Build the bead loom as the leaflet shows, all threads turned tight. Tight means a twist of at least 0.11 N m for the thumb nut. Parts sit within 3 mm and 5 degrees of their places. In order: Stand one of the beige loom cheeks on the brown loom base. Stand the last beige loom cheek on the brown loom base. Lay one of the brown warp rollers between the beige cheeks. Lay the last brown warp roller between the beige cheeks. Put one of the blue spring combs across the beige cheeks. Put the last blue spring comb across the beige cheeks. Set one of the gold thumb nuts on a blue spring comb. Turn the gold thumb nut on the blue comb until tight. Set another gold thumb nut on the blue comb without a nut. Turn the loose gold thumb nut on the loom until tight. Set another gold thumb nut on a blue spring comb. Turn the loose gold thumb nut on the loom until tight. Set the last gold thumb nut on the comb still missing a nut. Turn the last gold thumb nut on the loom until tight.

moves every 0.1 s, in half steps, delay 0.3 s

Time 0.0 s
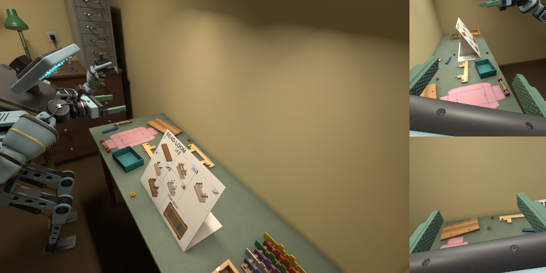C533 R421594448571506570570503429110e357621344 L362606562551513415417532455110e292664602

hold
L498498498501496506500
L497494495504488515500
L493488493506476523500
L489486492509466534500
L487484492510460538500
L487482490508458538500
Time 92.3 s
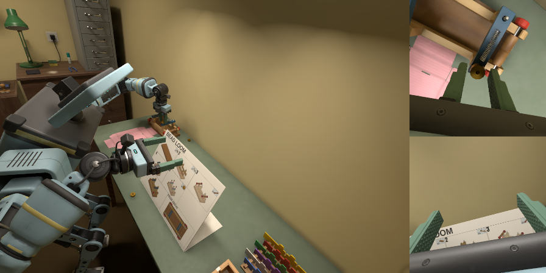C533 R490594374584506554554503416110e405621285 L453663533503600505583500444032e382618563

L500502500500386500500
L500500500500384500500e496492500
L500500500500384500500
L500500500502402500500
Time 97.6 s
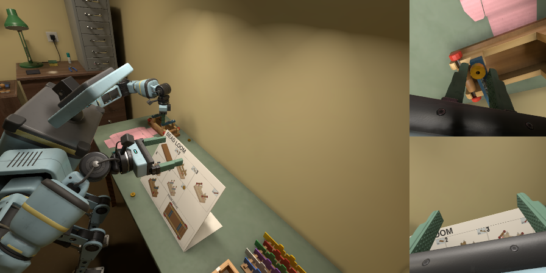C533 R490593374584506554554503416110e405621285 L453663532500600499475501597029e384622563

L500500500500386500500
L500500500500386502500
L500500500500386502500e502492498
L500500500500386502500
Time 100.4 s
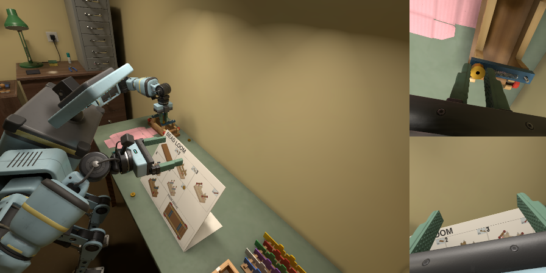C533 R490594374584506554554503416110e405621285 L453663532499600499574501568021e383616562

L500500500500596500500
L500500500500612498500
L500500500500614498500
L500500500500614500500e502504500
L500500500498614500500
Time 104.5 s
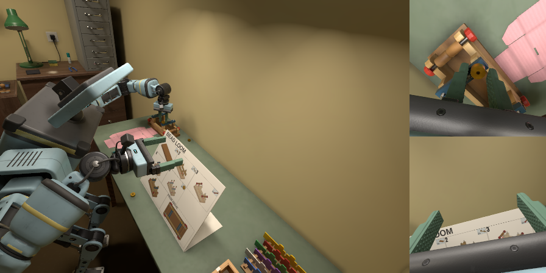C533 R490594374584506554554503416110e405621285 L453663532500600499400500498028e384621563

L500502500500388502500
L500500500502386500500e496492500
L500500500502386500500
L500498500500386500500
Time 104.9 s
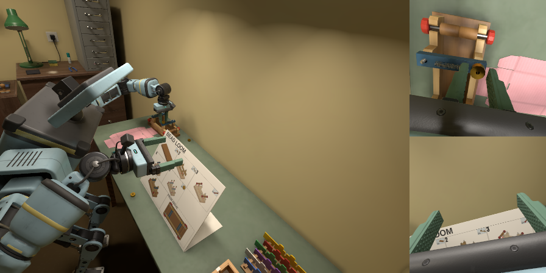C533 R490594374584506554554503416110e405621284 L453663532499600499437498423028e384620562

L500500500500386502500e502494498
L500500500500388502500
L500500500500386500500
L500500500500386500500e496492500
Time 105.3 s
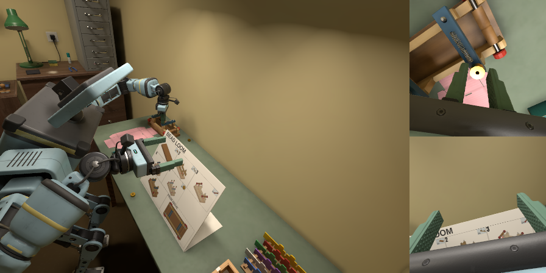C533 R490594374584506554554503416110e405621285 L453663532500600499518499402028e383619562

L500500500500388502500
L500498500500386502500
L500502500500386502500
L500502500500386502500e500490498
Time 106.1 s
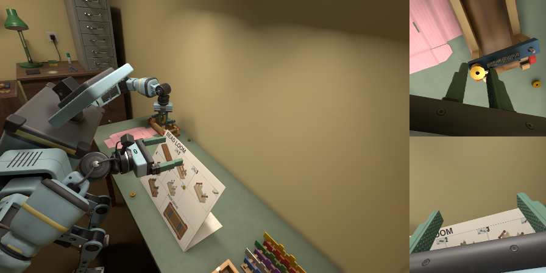C533 R490594374584506554554503416110e405621285 L453664532499600499594501533028e383616562

hold
hold
hold
L500500500500548500490
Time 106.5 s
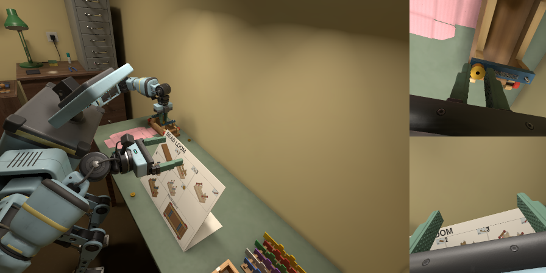C533 R490594374584506554554503416110e405621285 L453664532499600499574501568021e383616562

L500500500500596498500e502502500
L500500500500612498500
L500500500500614498500
L500500500500614498500e502504500
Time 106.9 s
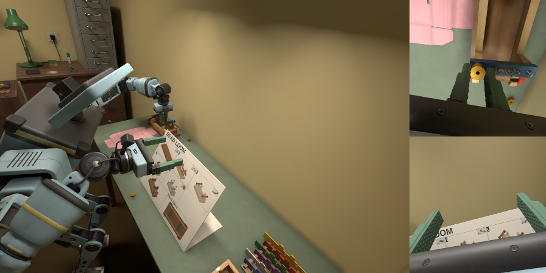C533 R490593374584506554554503416110e405621285 L453664532499600499593501537021e383617562

L500500500498614498500
L500500500498614498500
L500502500500614498500e502504500
L500502500500614498500
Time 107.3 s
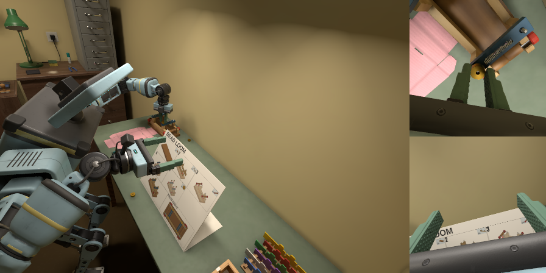C533 R490594374584506554554503416110e405621285 L453664532499600499589500454021e383618562

L500502500498612498500
L500502500498612500500e500500500
L500502500500614498500
L500502500500614498500
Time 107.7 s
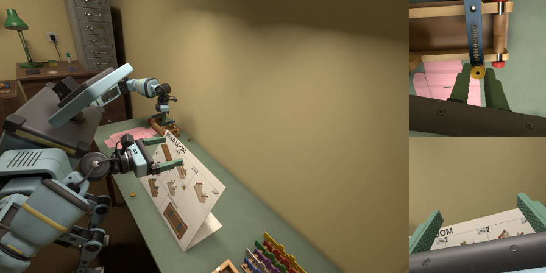C533 R490594374584506554554503416110e405621285 L453664532500600499523499403021e383619562

L500502500498614500500
L502502500498614500500
L500502500498614498500e500502500
L500502498500614498500
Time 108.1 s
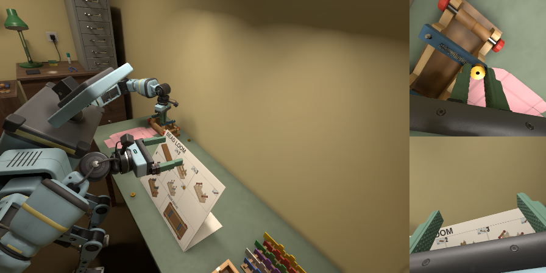C533 R490594374584506554554503416110e405621285 L453664533499600499440499420021e383620563

L500502498500614498500
L500502500500614500500
L502502500498614500500e500502500
L502502500498614498500
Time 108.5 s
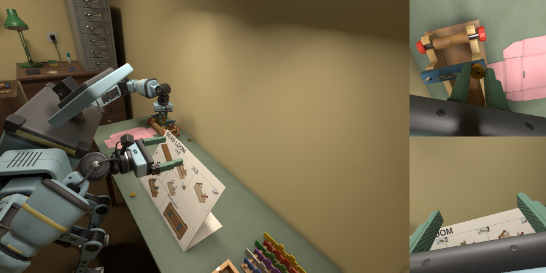C533 R490594374584506554554503416110e405621285 L453664532500600499400500493021e384621563

L500502500500614498500
L500502500500614498500e500502500
L500502500498612498500
L500502500498612500500
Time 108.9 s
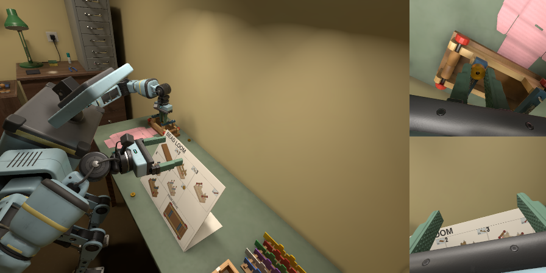C533 R490593374584506554554503416110e405621285 L453664532500600499430500572021e384622563

L500502500500606500510
L500502500500566498507
L500502500500524500500
hold
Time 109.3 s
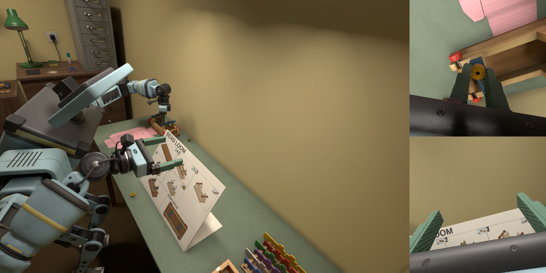C533 R490594374584506554554503416110e405621285 L453664532499600499507501600023e384623563

L500500500500492500500e500492498
L500498500500450500500e496490500
L500496500500408500500
L500498500500390500500
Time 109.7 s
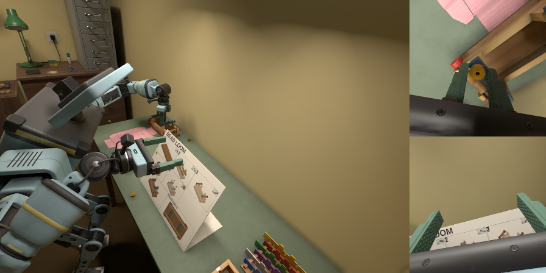C533 R490594374584506554554503416110e405621285 L453664532499600499515501599028e384623563

L500498500500386502500
L500500500500386502500e502492498
L500500500500386500500
L500500500500386500500
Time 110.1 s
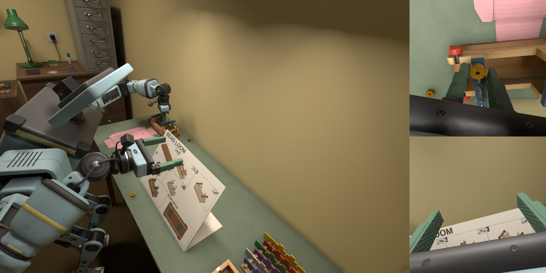C533 R490594374584506554554503416110e405621285 L453664532499600499442500581028e384622563

L500500500500386502500e498496500
L500500500500386502500
L500500500502388502500
L500500500502388502500e500490498
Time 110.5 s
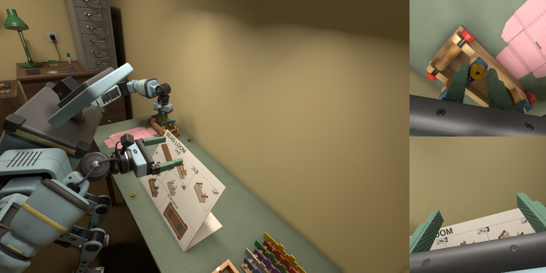C533 R490593374584506554554503416110e405621285 L453664532500600499400500508028e384621563

L500500500500386500500
L500498500500386500500
L500500500500386502500
L500502500500386502500e498496500
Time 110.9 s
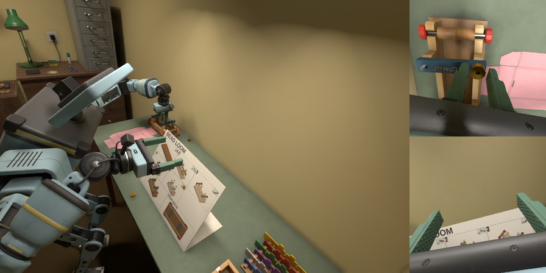C533 R490594374584507554554503416110e405621285 L453664532499600499429499430028e383620563

L500500500502386500500
L500498500502388500500
L500500500500388502500e502492498
L500500500500386502500
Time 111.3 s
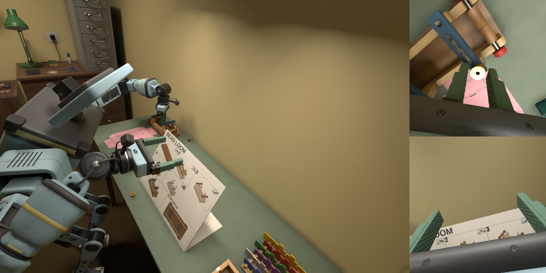C533 R490593374584506554554503416110e405621285 L453664532500600499508499400028e383619562

L500500500500386500500
L500500500500386500500e496492500
L500500500500386502500
L500500498500386502500
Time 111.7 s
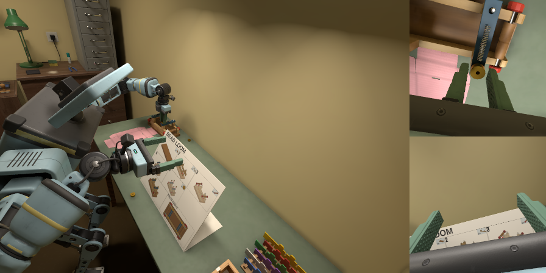C533 R490594374584506554554503416110e405621285 L453664532500600499581500441028e383618562

L500502500500386502500
L500502500500388502500e500490498
L500502500500396502485
L500500500502434500500
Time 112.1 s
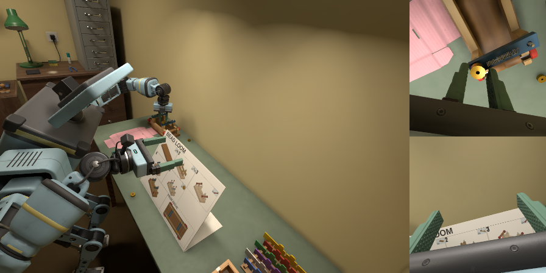C533 R490594374584506554554503416110e405621285 L453664532500600499597501523028e383617562

hold
L500500500500496500500
hold
hold
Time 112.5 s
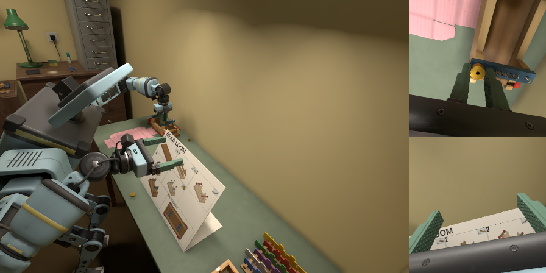C533 R490594374584506554554503416110e405621285 L453664532500600499574501567021e383616562

L500500500500550500500
L500500500500598500500
L502500500500612498500
L500500500498612498500e500500500
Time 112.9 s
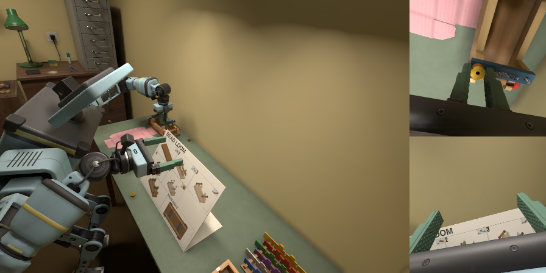C533 R490594374584506554554503416110e405621285 L453664532499600499583501556021e383616562

L500500500498614498500
L500502500500614498500
L500502500500614498500
L500502500500614498500e502504500
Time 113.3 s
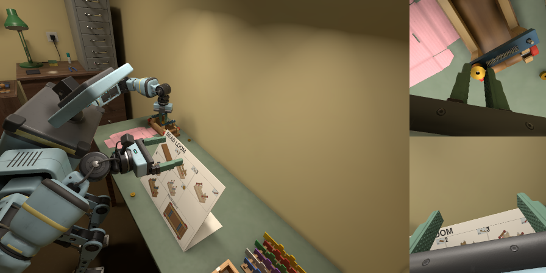C533 R490594374584506554554503416110e405621285 L453664532499600499597500474021e383617562

L502502500500614498500
L502502500498614498500
L502502500498614498500e500500500
L500502500500612498500
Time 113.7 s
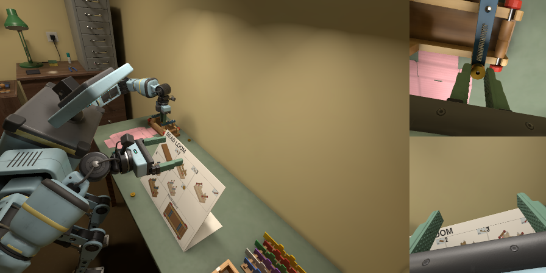C533 R490594374584506554554503416110e405621285 L453664532499600499543500410021e383619562

L500502498500614498500
L500502500498614500500
L502502500498614500490
L500502500498614498500e500502500
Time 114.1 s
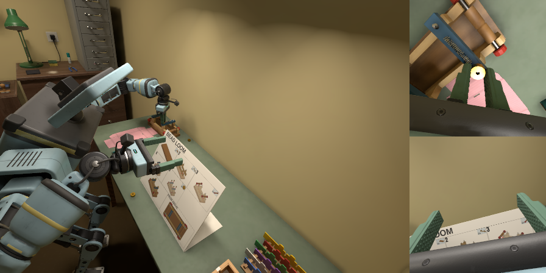C533 R490593374584506554554503416110e405621285 L453664532500600499459499409021e383620563

L500502498498614498500
L500502498500614498500
L500502500500614500500
L502502500498614500500e500502500
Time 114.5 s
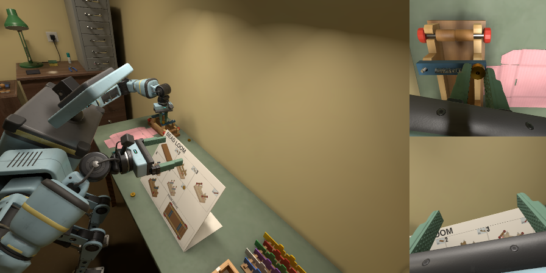C533 R490594374584506554554503416110e405621285 L453664532500600499404499472021e383621563

L500502500498612498500
L500502500500614498500
L500502500500614498500e500502500
L500502500500614500500
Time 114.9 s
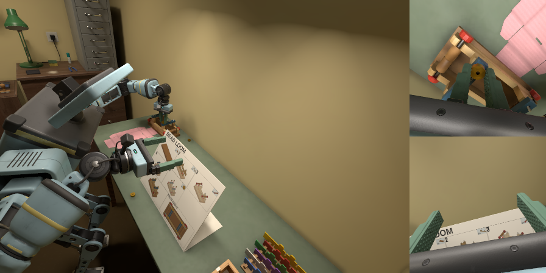C533 R490593374584506554554503416110e405621285 L453664532499600499416500555021e384622563

L500502500500614498500
L500502500498604498510
L500502500498564500508
L500502500500524500500
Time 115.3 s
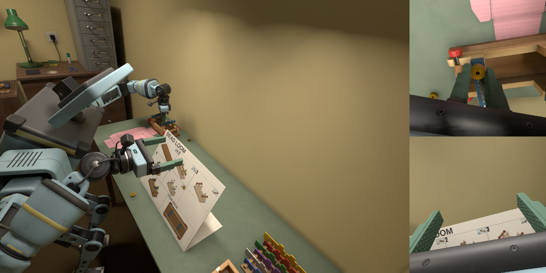C533 R490594374584506554554503416110e405621285 L453664532500600499488501599021e384623563

L500500500500504500500
L500500500500492500500
L500500500500452500500e500492498
L500498500500412502500
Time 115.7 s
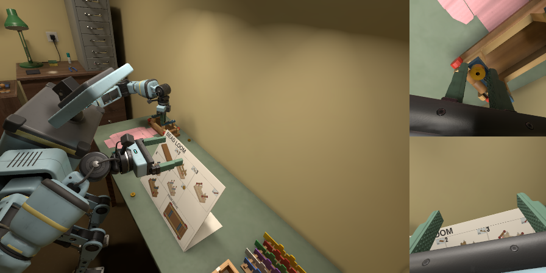C533 R490594374584506554554503416110e405621285 L453664532500600499517501599029e384624563

L500498500500392502500
L500498500500390500500e498496500
L500498500500390500500
L500498500500390502500
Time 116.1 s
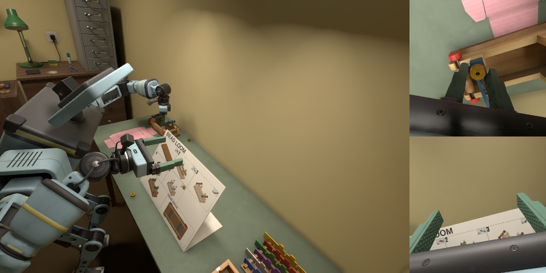C533 R490594374584506554554503416110e405621285 L453664532499600499462501593029e384623563

L500502500500388502500e502492498
L502502500502388502500
L500500500502390500500
L500500500500390500500
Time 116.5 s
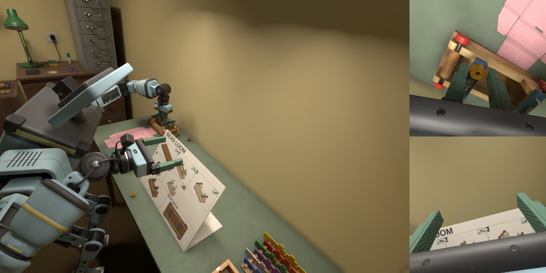C533 R490593374584506554554503416110e405621285 L453664532499600499406500533029e384621563

L500498500500388500500e496492500
L500500500500390502500
L500500500500390502500
L500500500500388500500e498496500
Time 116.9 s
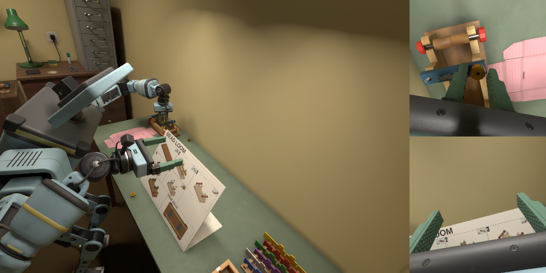C533 R490594374584506554554503416110e405621285 L453664532500600499413499451029e384620563

L500500500502388500500
L500500500500390502500
L500500500500390502500e496492500
L500500500500390502500
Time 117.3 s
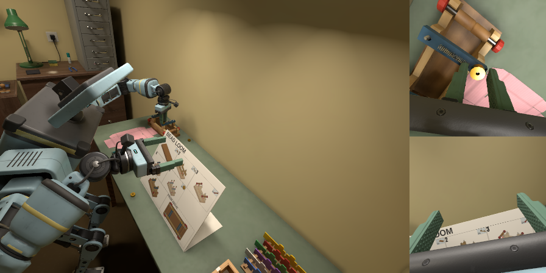C533 R490594374584506554554503416110e405621285 L453664532500600499478499402029e383620563

L500498500502390500500
L500500500502390500500
L500500500500390502500e500490498
L500500500500388502500
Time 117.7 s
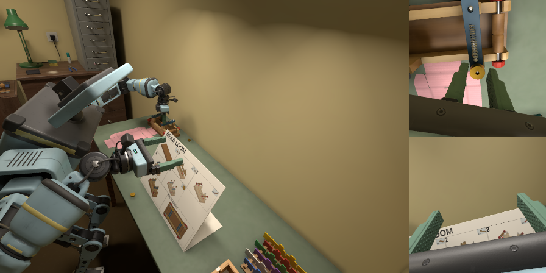C533 R490593374584506554554503416110e405621285 L453664532500600499558499418029e383619562

L500500500500388500500
L500502500500390500500
L500502500500390502500e500490498
L500502500500398502485
